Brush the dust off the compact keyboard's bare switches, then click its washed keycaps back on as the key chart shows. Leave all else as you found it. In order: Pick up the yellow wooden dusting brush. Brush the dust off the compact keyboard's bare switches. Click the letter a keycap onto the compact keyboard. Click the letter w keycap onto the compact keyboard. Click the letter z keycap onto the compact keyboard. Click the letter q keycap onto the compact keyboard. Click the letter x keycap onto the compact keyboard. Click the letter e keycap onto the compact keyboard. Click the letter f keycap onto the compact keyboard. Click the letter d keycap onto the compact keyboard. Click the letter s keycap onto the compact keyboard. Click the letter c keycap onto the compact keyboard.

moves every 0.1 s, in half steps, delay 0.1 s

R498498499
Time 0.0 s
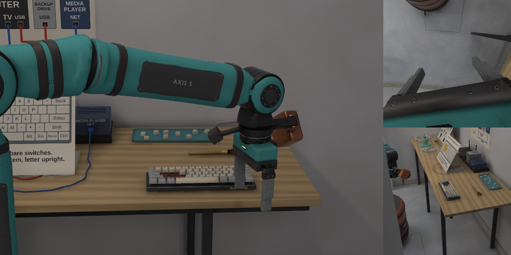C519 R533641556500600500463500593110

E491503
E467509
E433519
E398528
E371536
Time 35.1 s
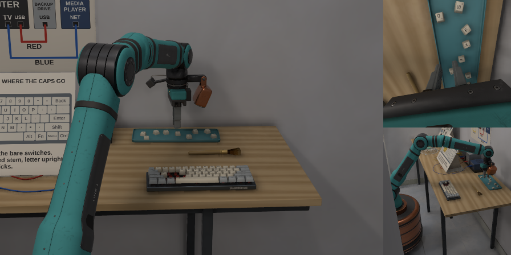C519 R490668750500600499485501599025

R502506529
hold
hold
hold
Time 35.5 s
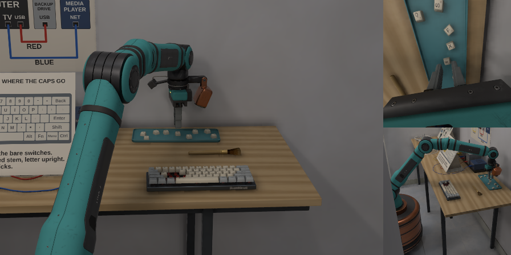C519 R490670756500600500485500599022

hold
R500498498
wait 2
R500512498
R501528496
R501540496500498500500
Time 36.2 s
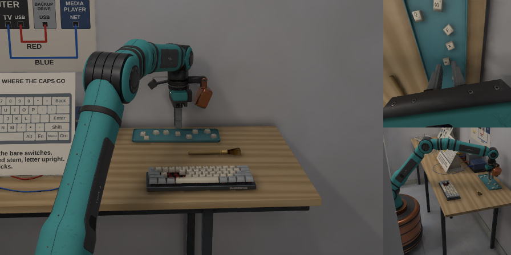C519 R490672756500600500485500599022

R501538496
R500528498
R500516498
hold
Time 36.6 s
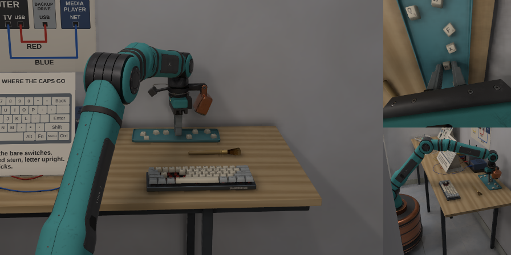C519 R490677756500600500484500599022

hold
hold
R500498498500500500497
R500498498500500500509
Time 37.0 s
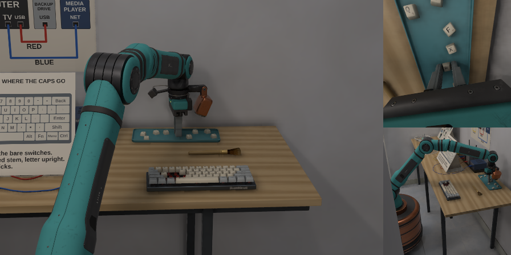C519 R490678756500600500484500599019

R500496498500500500497
hold
hold
R498498498
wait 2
R500498498500500500496
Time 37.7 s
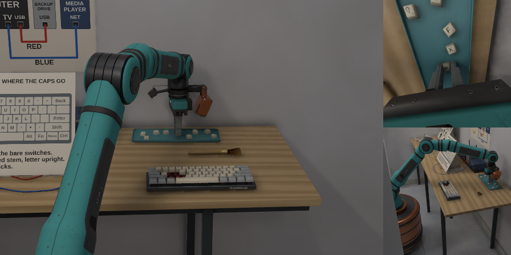C519 R490678756500600500484500599017

R500496498500500500504
hold
R500494498
R500478498
R500460498
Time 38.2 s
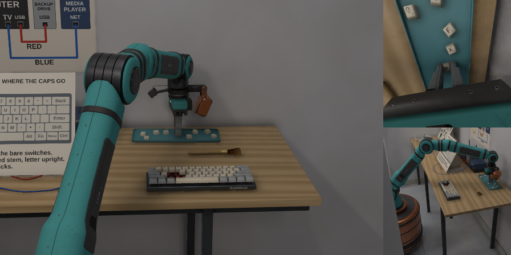C519 R490677756500600500484501599017

R500442498
R500438490500504500500
R499444457500518500500
R495452416500538500500
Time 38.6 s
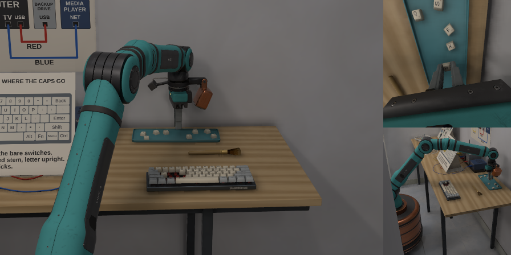C519 R490669755500600499486501599017

R494456374500558500500
R492456345502572500500
R490460330500580500500
R491464324500588500500
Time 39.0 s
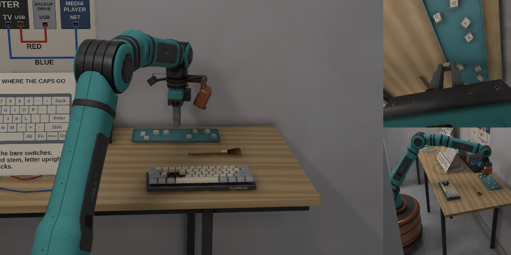C519 R489663734500600501519499598017

R492472320498594500500
R491478318498598501500
R491488317498600501500
R491494317498600501500
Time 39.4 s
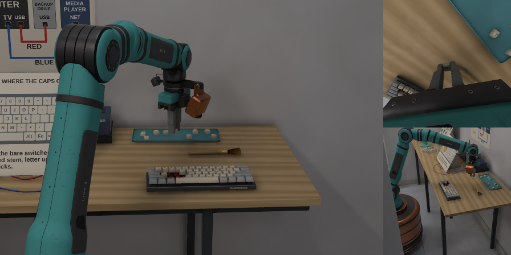C519 R488660708500600501564500577017

R492502317497598500500
R491508321497594500500
R492516325498586499500
R491520339498576499500
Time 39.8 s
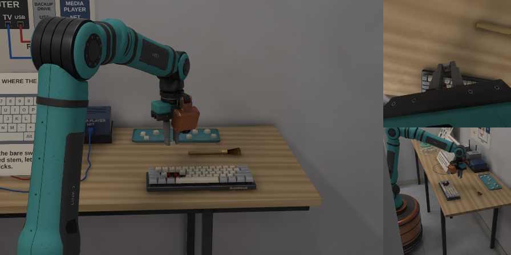C519 R486661681500600500593500537017

R494522369498560499500
R496522403498544499500
R497516440
hold
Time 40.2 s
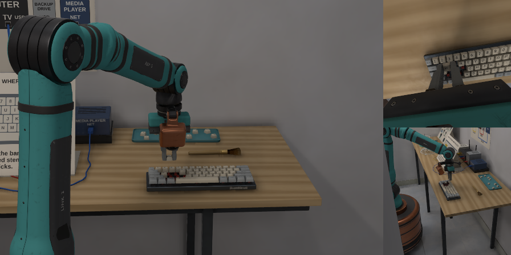C519 R485665663500600500600500510017

R499502486500504500500
hold
R500498498
hold
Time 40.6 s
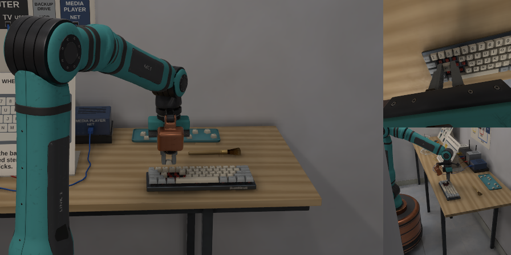C519 R485665662500600500600500508017

R500500500
R500514498
R500528498
R500536498
R500536498
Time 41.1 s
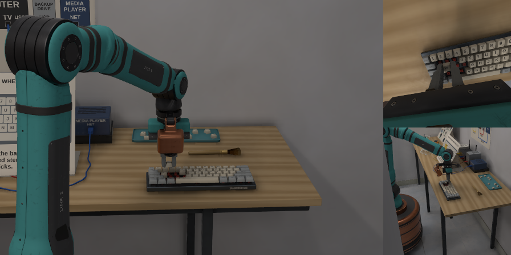C519 R485669662500600500600500508017

R500528498
R498518498
hold
R498502498500500500515
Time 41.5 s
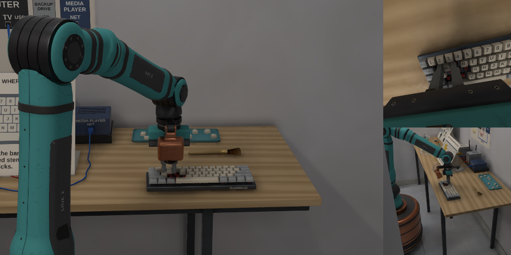C519 R485672662500600500600500508017

R500498498500500500504
R500498498
hold
hold
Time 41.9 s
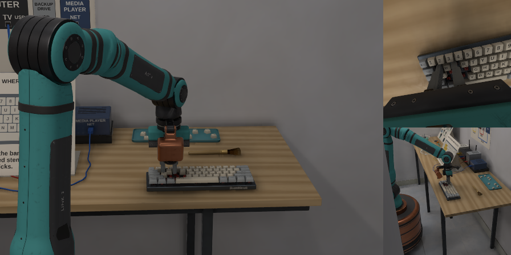C519 R485672662500600500600500508021

hold
hold
R500484498
R500472498
R500470498
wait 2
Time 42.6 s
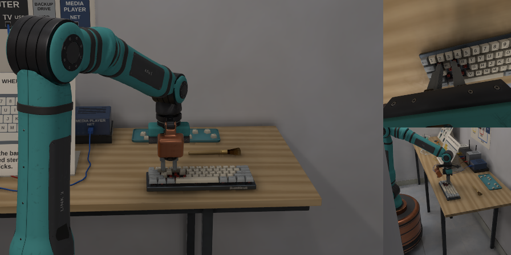C519 R485669662500600500600500508021

hold
R500498498500500500479
hold
hold
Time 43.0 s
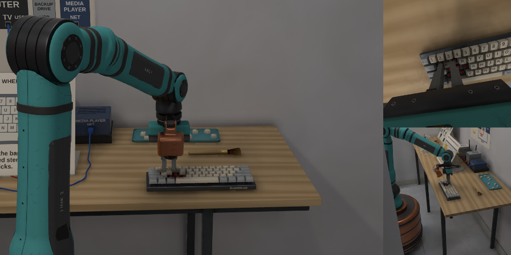C519 R486669662500600500600500508000

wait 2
R498504500
R498510500
R498514498
R500514498
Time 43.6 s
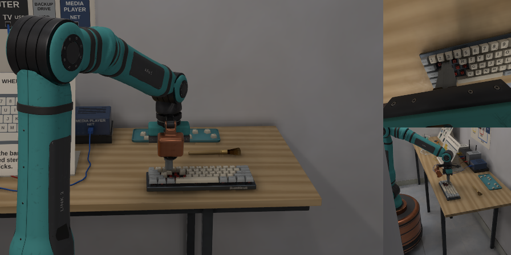C519 R485670662500600499600500508000

R500512498
R500510498
hold
hold
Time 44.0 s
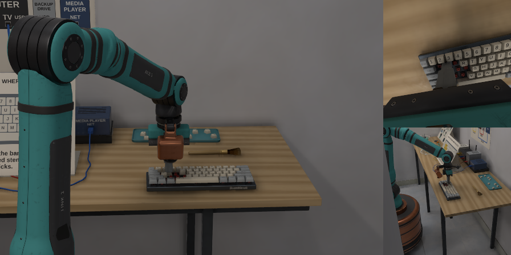C519 R485671662500600500600500508000

hold
R500480498
R500458498
R500444498
R500444504
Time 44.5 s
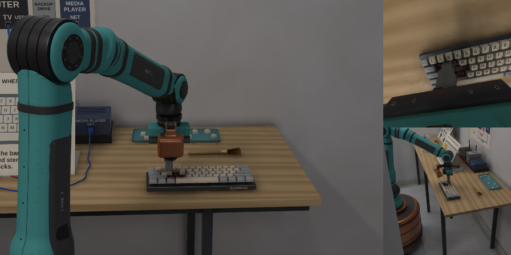C519 R486667662500600500600500508000

R505456535500498500500
R512468573500496500514
R519476614500492500508
R522480642500490500507
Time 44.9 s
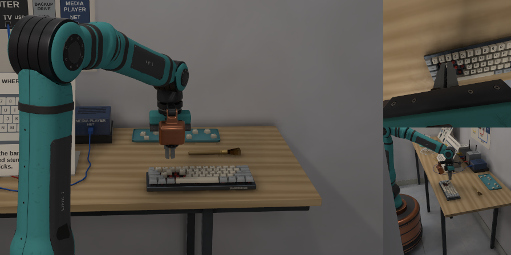C519 R487662670500600499600500509006

R523482657502490500500
R524486664502490500509
R526494664502488500500
R526500665502488500504
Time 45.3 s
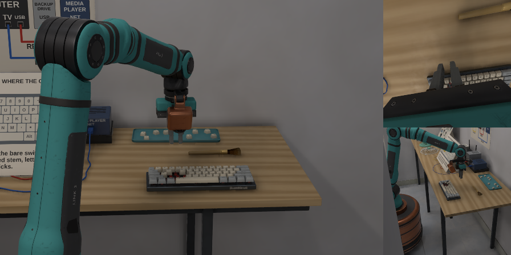C519 R491660694500600499599500515015

R526508666502486500500
R527516665502488500503
R526524664502488500500
R526532661502490500500
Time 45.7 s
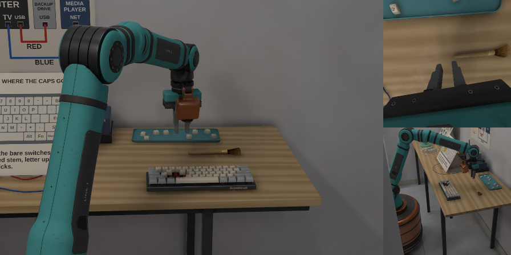C519 R495662720500600499598500522022

R524536653502490500500
R523538639502490500500
R518534612
R514528580
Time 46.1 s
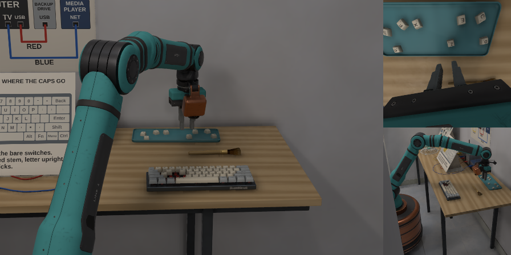C519 R498668742500600499596501527022

R508516546
R504506522
R502500507
hold
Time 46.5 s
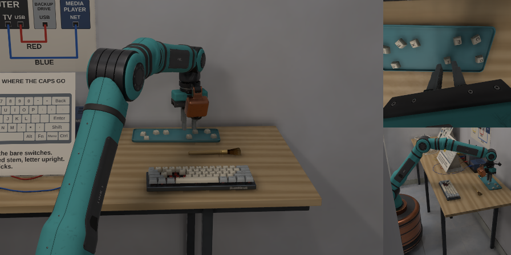C519 R499670748500600500596500527022

hold
R501498498500498500500
hold
hold
hold
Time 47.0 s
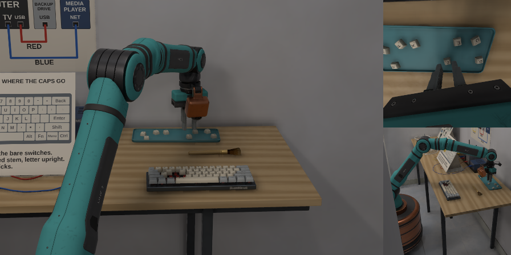C519 R499670748500600500596500528022

R501512498
R501528498
R501538498
R501538498
R501528498
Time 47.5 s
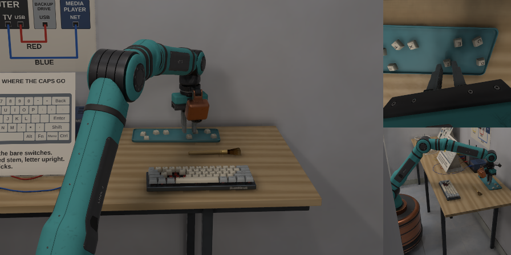C519 R499674749500600500596500528022

R501516496
R501506498
hold
hold
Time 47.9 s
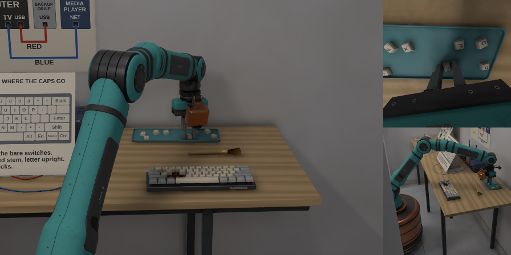C519 R499678749500600500596500528022

R501498498500500500497
R501498498500500500496
hold
R499496498500500500497
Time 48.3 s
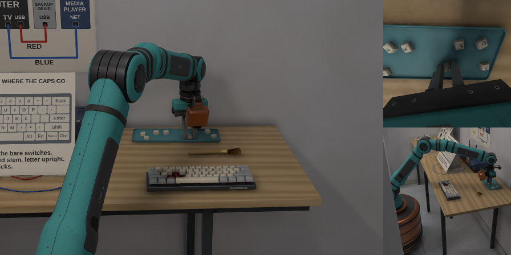C519 R500678749500600500596500528018

hold
hold
R501498498500500500496
R501498498500500500509
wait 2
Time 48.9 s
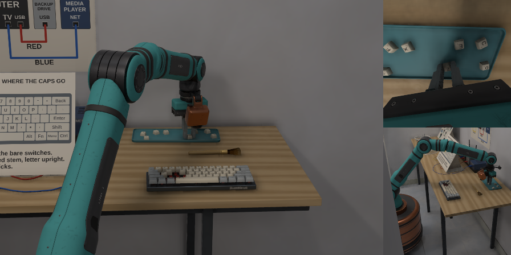C519 R499678749500600499596501528017

hold
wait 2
R501496498502500501504
hold
hold
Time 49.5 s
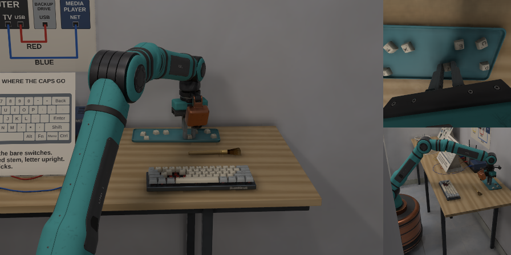C519 R499678749500600500596501528017

hold
R499488496
R499470496
R499452496
R501438498
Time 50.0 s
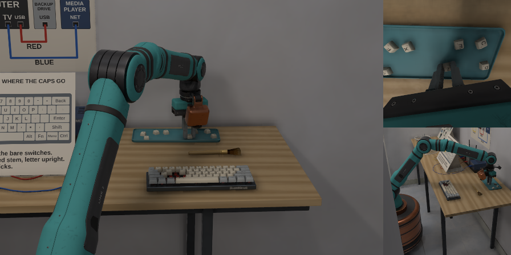C519 R499676748499600500596501528017

R497442480500486500500
R494452450500462500500
R488460415500434500500
R483462386501412498500
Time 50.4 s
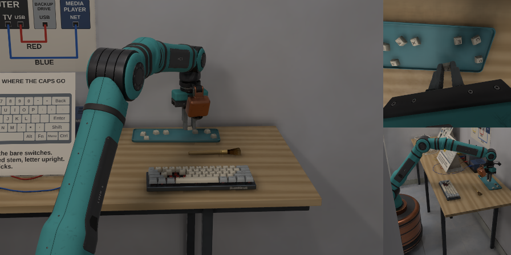C519 R499668745499600500593501537017

R481464370501400498500
R479468365498392499500
R480472367498390499500
R480476372499388499500
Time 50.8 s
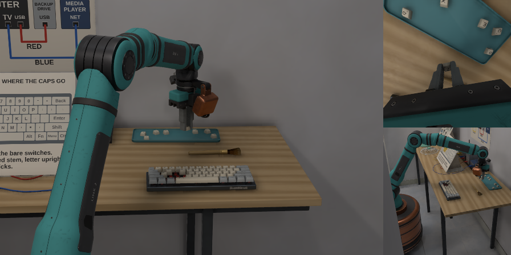C519 R496663727500600500562500578017

R481480375500388500500
R481482378500388500500
R482486382500388500500
R484488385500388500500
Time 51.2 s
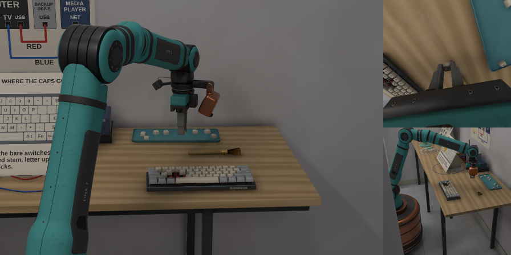C519 R493661708500600500508500600017

R483492386498388500500
R484494387500388500500
R483498382500388500500
R482502377500390500500
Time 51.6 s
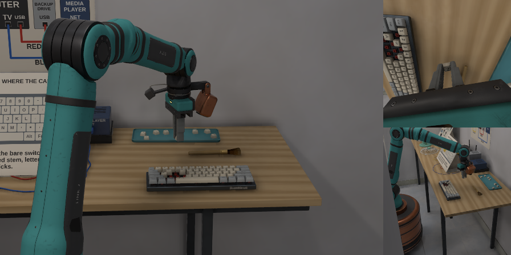C519 R491660691500600500451500587017

R481506372500390500500
R480510367500390500500
R479514366500390500500
R480516367498394501500
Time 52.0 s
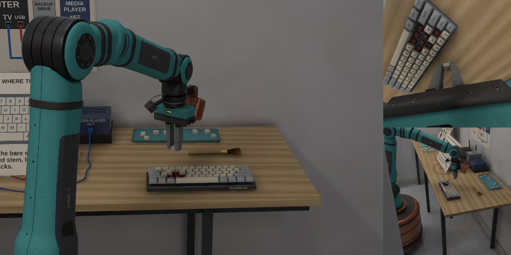C519 R488661672500600501411500546017

R484518385498408501500
R486520409498428501500
R490516439500452500500
R495510464
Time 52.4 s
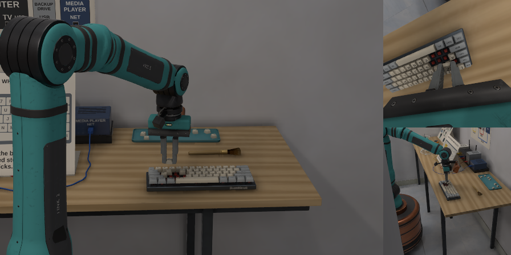C519 R485664655500600500400500500017

hold
hold
hold
hold
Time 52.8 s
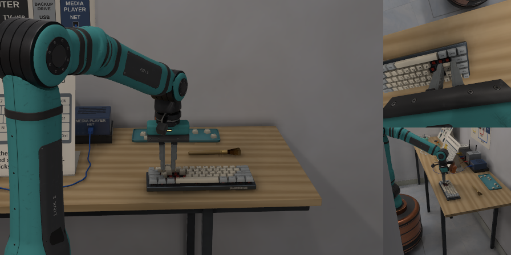C519 R485665652500600500400500492017

R498510498
R498522498
R498530498
R500530498
R500522498
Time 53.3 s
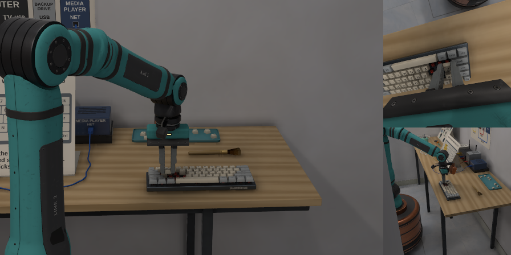C519 R485669652500600500400500493017

hold
hold
R498500498500500500515
R498500498500500500504
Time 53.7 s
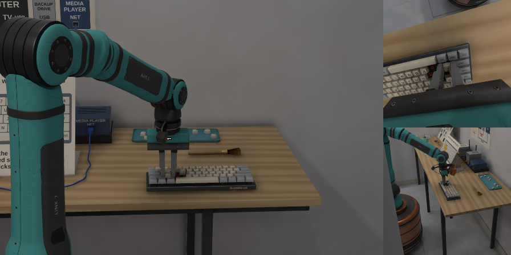C519 R485671652500600500400500493029

hold
hold
R500498498
hold
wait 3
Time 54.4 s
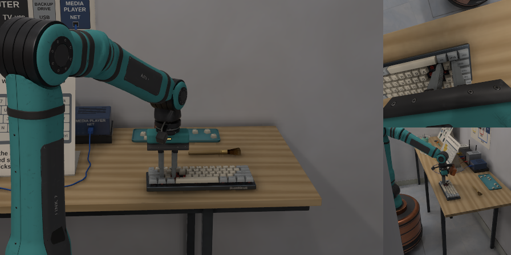C519 R485671652500600500400500493021

hold
R500488498
R500482498
R500482498
hold
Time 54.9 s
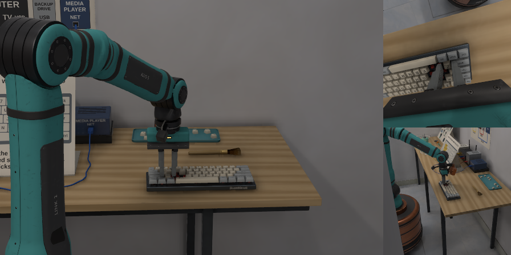C519 R485669652500600500400500493021

hold
hold
R500498500500500500479
hold
hold
